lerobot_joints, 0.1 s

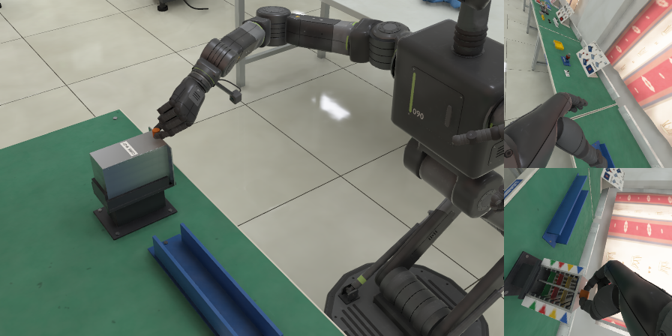R joints 87 63 -75 100 -117 39 141, 636 -305 209, 76 -32 -57, 39 92 1, 4, tips 15 33 124, 16 60 125, 6 45 63, -10 42 56, -22 42 51. L joints 30 106 29 144 -96 92 -17, 354 326 413, 87 -31 -39, -21 -94 28, 96, tips 15 12 123, 21 -106 124, 4 -106 125, -13 -107 122, -28 -104 102. Torso joints 235. Base. Camera 1014 759 963, -40 -68 -61, -86 51 0
{"right_j1.pos": 87.0, "right_j2.pos": 62.8, "right_j3.pos": -75.0, "right_j4.pos": 100.2, "right_j5.pos": -117.4, "right_j6.pos": 38.7, "right_j7.pos": 141.0, "right_grip.pos": 4, "right_thumb_x.pos": 15.3, "right_thumb_y.pos": 33.2, "right_thumb_z.pos": 123.8, "right_index_x.pos": 15.6, "right_index_y.pos": 59.8, "right_index_z.pos": 125.0, "right_middle_x.pos": 6.2, "right_middle_y.pos": 45.0, "right_middle_z.pos": 62.7, "right_ring_x.pos": -10.4, "right_ring_y.pos": 42.4, "right_ring_z.pos": 55.9, "right_little_x.pos": -22.0, "right_little_y.pos": 41.9, "right_little_z.pos": 51.3, "left_j1.pos": 29.7, "left_j2.pos": 106.3, "left_j3.pos": 29.3, "left_j4.pos": 143.6, "left_j5.pos": -96.3, "left_j6.pos": 91.6, "left_j7.pos": -17.3, "left_grip.pos": 100, "left_thumb_x.pos": 15.0, "left_thumb_y.pos": 12.0, "left_thumb_z.pos": 123.1, "left_index_x.pos": 21.1, "left_index_y.pos": -105.6, "left_index_z.pos": 124.2, "left_middle_x.pos": 3.9, "left_middle_y.pos": -106.2, "left_middle_z.pos": 125.3, "left_ring_x.pos": -12.6, "left_ring_y.pos": -106.9, "left_ring_z.pos": 121.5, "left_little_x.pos": -28.2, "left_little_y.pos": -104.4, "left_little_z.pos": 102.2, "t1.pos": 234.5, "forward.pos": 0.0, "left.pos": 0.0, "turn_left.pos": 0.0}

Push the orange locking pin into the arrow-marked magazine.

{"right_j1.pos": 86.5, "right_j2.pos": 62.8, "right_j3.pos": -75.1, "right_j4.pos": 100.1, "right_j5.pos": -117.8, "right_j6.pos": 38.3, "right_j7.pos": 141.2, "right_grip.pos": 0, "right_thumb_x.pos": 17.0, "right_thumb_y.pos": 48.1, "right_thumb_z.pos": 118.9, "right_index_x.pos": 17.7, "right_index_y.pos": 45.4, "right_index_z.pos": 119.9, "right_middle_x.pos": 6.2, "right_middle_y.pos": 45.0, "right_middle_z.pos": 62.6, "right_ring_x.pos": -10.6, "right_ring_y.pos": 42.6, "right_ring_z.pos": 55.5, "right_little_x.pos": -21.4, "right_little_y.pos": 41.1, "right_little_z.pos": 51.5, "left_j1.pos": 29.8, "left_j2.pos": 106.3, "left_j3.pos": 29.3, "left_j4.pos": 143.6, "left_j5.pos": -96.4, "left_j6.pos": 91.6, "left_j7.pos": -17.3, "left_grip.pos": 100, "left_thumb_x.pos": 15.0, "left_thumb_y.pos": 11.9, "left_thumb_z.pos": 123.1, "left_index_x.pos": 21.1, "left_index_y.pos": -105.6, "left_index_z.pos": 124.2, "left_middle_x.pos": 3.9, "left_middle_y.pos": -106.2, "left_middle_z.pos": 125.3, "left_ring_x.pos": -12.6, "left_ring_y.pos": -106.9, "left_ring_z.pos": 121.5, "left_little_x.pos": -28.2, "left_little_y.pos": -104.4, "left_little_z.pos": 102.2, "t1.pos": 234.5, "forward.pos": 0.1, "left.pos": -0.1, "turn_left.pos": 0.0}
